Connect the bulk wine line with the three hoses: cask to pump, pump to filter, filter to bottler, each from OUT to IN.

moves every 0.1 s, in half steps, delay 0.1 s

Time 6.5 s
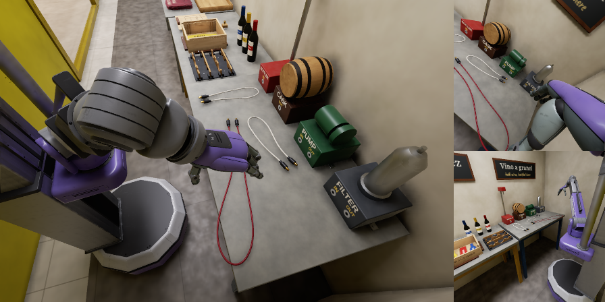C553 R502587304500600500594500535093t515490622i521603619m504605623r487605619l472601598e461552302

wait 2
Ri501500500r500493502l500498501
Ri502500500m501500500r500464501l501481507
Rm502500500r501442485l504457503
Rm502500500r503439464l509440482
Ri501500500r504461461l509451468
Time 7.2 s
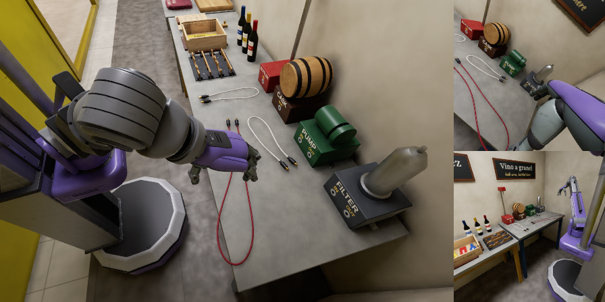C553 R502587304500600500594500535093t515490622i523603619m505605623r487571621l473582605e461552302

Rr503483472l507474470
Rl503492483
Rr500499495
R500496500
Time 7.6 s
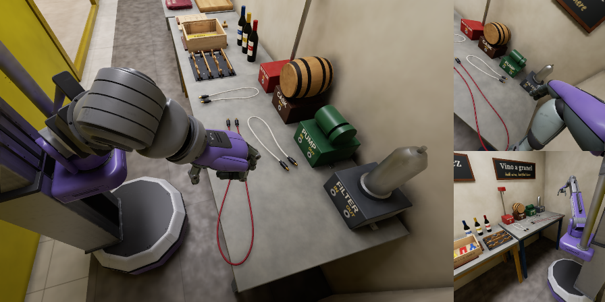C553 R502587304500600500594500535093t515490622i524603619m506605623r491532581l481533573e461552302

R500488500r500500498l501500499e500488500
R500476500e500476500
R498466502e500466500
R498456502e500458500
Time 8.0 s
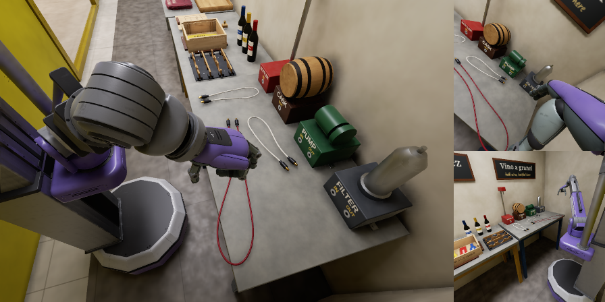C553 R502585304500600500594500535093t515490622i524603619m506605623r491532579l482532571e461550302

R498446502e500448500
R500438500e502440500
R500436500e502438500
R500442500e502444500
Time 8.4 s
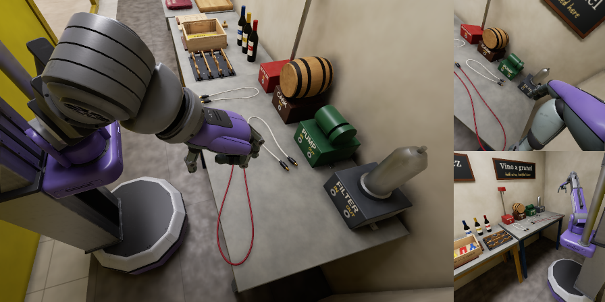C553 R502575304500600500594500535093t515490622i524603619m506605623r491532579l482532571e461540302

R500450500e500450500
R500452500e500452500
R500450500e500450500
R498450502e500450500
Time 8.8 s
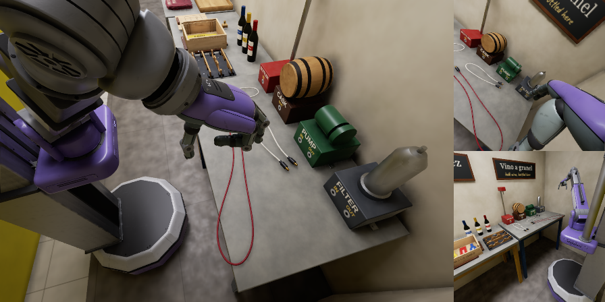C553 R502564304500600500594500535093t515490622i524603619m506605623r491532579l482532571e461529302

R498448502e500450500
R498448502e500450500
R500450500e502452500
R500454500e500454500
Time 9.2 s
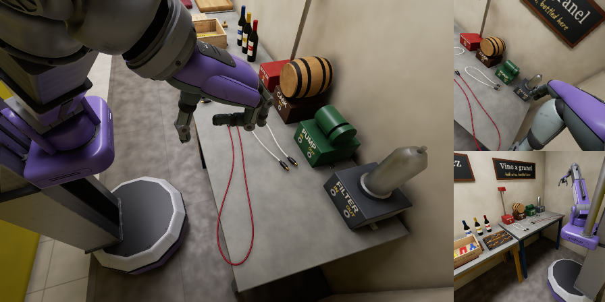C553 R502554304500600500594500535093t515490622i524603619m506605623r491532579l482532571e461519302

R500454500e502456500
R500456500e500456500
R500454502e498454500
R498456502e500456500
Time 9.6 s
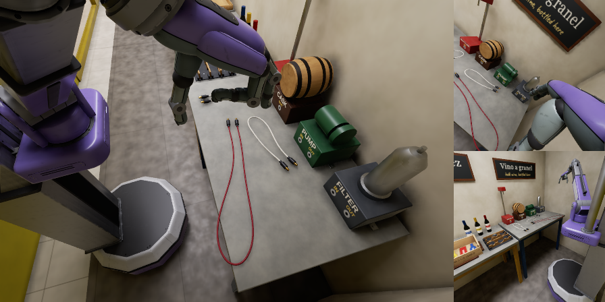C553 R502545304500600500594500535093t515490622i524603619m506605623r491532579l482532571e461510302

R498456502e498456500
R500462500e500462500
R500472500e500472498
R500484500
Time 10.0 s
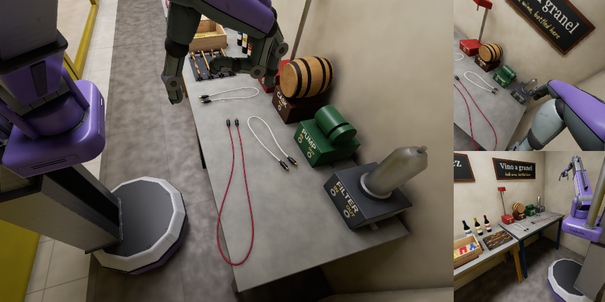C553 R502537304500600500594500535093t515490622i524603619m506605623r491532579l482532571e461502302

hold
hold
hold
hold
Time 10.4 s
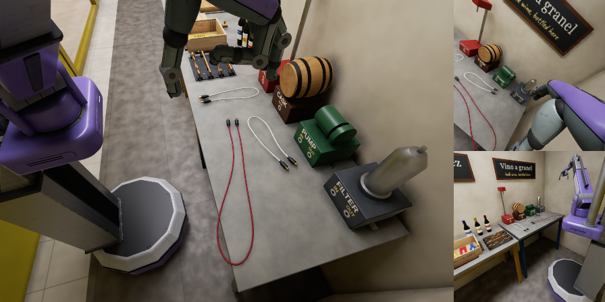C553 R502535304500600500594500535093t515490622i524603619m506605623r491532579l482532571e461500302

B501501500
B510505500
B522511500
B531515500
B530515500
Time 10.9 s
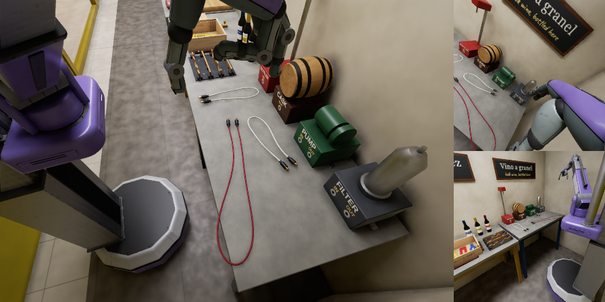C553 R505535306500600500594499535093t515490622i524603619m506605623r491532579l482532571e465500306

B519509500
hold
hold
hold
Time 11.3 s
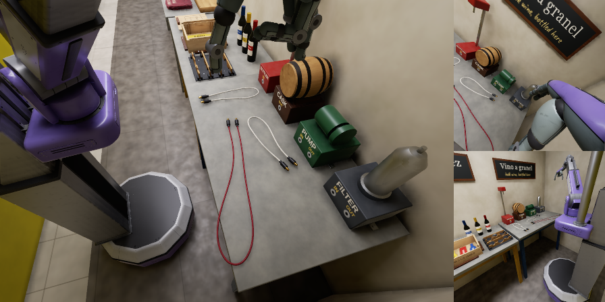C553 R513535315500600499594500535093t515490622i524603619m506605623r491532579l482532571e471500313

hold
hold
hold
hold
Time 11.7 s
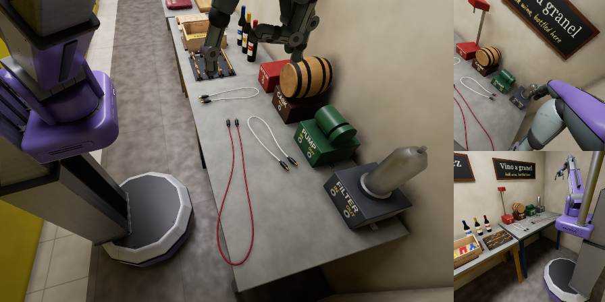C553 R512535314500600500594500535093t515490622i524603619m506605623r491532579l482532571e471500312

R498510512500496500500t500502500i500499501m500498500
R498524528500492500500t500506500i500496502m500494500
R499544554502484500500t500509500i500492502m500491500
R497560572502478500500t500510500i500490503m500490500
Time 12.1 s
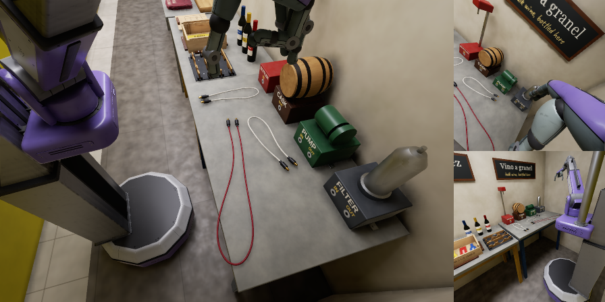C553 R512538317500600500592500538092t515494622i524601620m506601623r491532579l482532571e471502314

R497572586502474502500t500511500i500491502m500489500
R495574592502472500500t500511500i500493502m500489500
R495578594502472498500t500511500i500492501m500489500
R495578592500474496500t500509500i500491501m500489500
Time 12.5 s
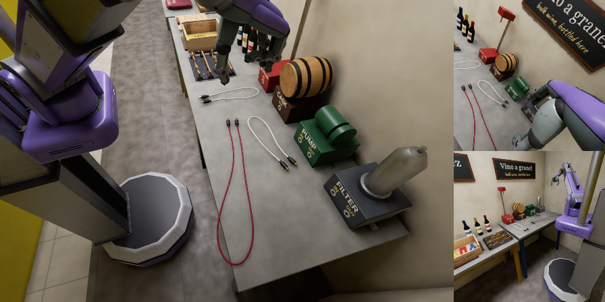C553 R511552334500600501584500554067t515507622i524590623m506588623r491532579l482532571e472514324

R495580594500476492500t500506500i500489500m500489500
R493578594500480488500t500505500i500490500m500489500
R489576594500480486500t500505500i500492500
R489578592500480488500t500506500i500492500m500495500
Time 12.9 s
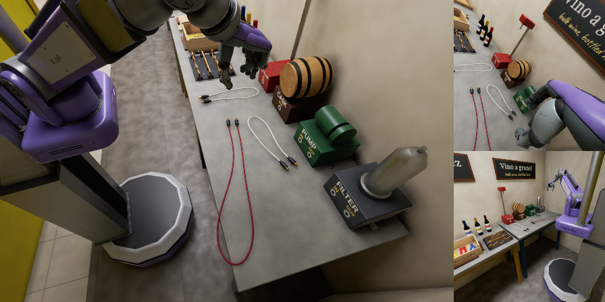C553 R511568353505600500574496567045t515515622i524577623m506574623r491532579l482532571e470529338

R493578590500476492500t500507500i500494500m500496500
R501578590500474498500t500507500i500495500
R511576588500472502500t500499499i500496499m500497499
R515578590500472502500t500505498i499495499m500496499r500499497l501500498
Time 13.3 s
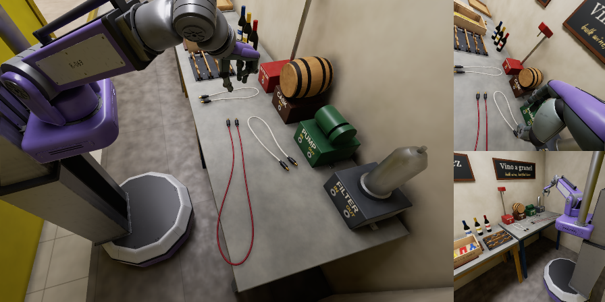C553 R510584371509600501562494578032t515523622i524570623m506569623r491532579l482532571e468543351

R511578590500472502500t500502500i500499500m501500500r500500499l501500500
R505578594500470502500t500504500i500499500m500499500
R493576594500470506500t500508498i500497499m500497499r500499497l501500498
R483578596500468508500t500501500i500502500m500501500r499500500l500500501
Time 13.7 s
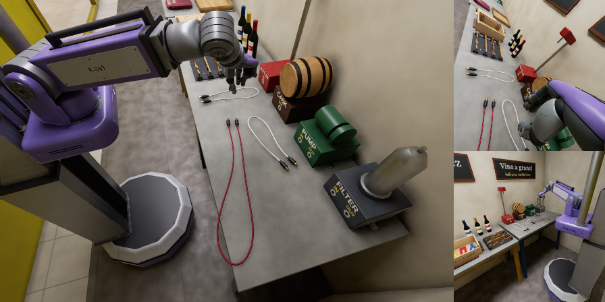C553 R512600389507600502545495589027t515526622i524567623m506568622r491531578l482532570e474556363

R469576594500466510500r500500501
R473554570500474508500m500503501r500500501
R484524534500486504500
R496504506
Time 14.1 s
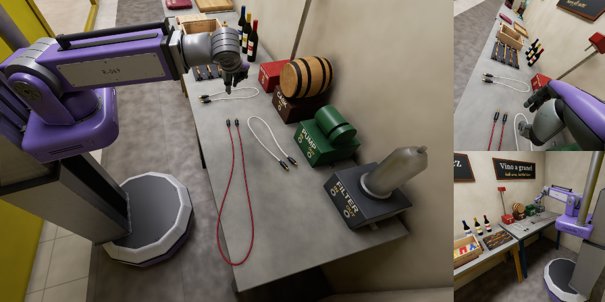C553 R507613406501600502528498596027t515527621i524569623m506569623r491531578l482532571e478566376

hold
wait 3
R500498498
hold
hold
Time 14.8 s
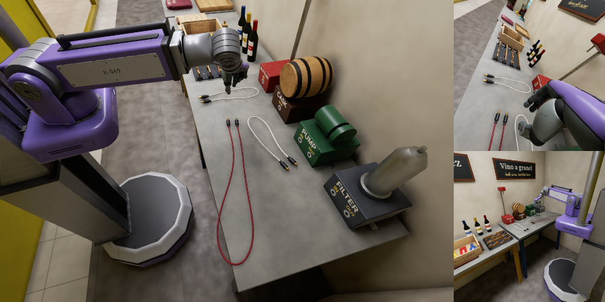C553 R507613406501600502527498596028t515526622i524569623m506569623r491531578l482532571e478567377

R498506508500498500500
R496518522502494500500
R489538544500486502500
R481554562500478504500
R475566576500472506500
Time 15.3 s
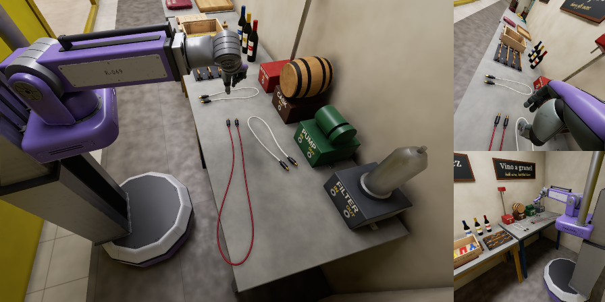C553 R506617410500600502523498597028t515526622i524569623m506569623r491531578l482532571e478570380

R475570580500472506500
R475572582500472504500
R475572584500470504500
R475572584500470504500
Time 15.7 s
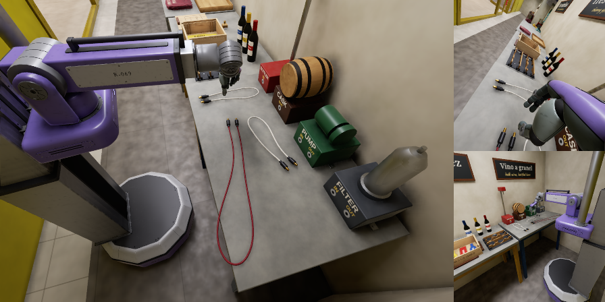C553 R501630426496600501504499600028t515526622i524569623m506569623r491531578l482532571e481581393

R477572586500472504500
R477572584500472504500
R477570582500472504500
R477568580500472504500
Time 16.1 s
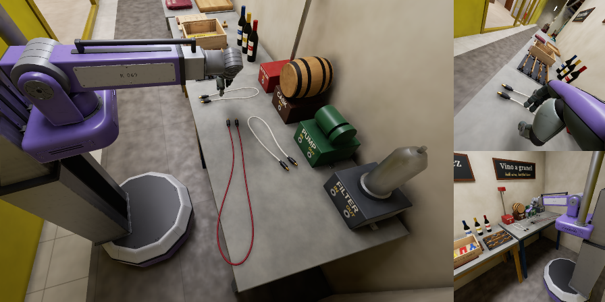C553 R497645443493600499484500599028t515526622i524569623m506569623r491531578l482532571e484593409

R479560572500476504500
R485546554500482502500
R490530534500488502500
R494514516
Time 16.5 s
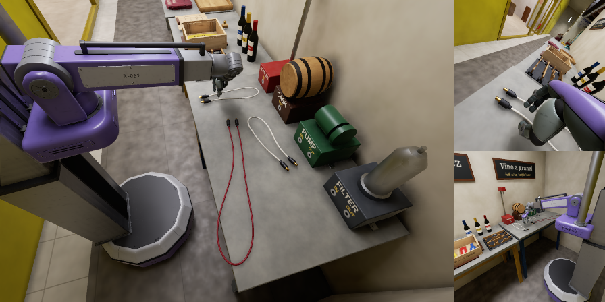C553 R493658457491600497468500595028t515526622i524569623m506569623r491531578l482532571e487603423

R498502504502498500500
hold
hold
hold
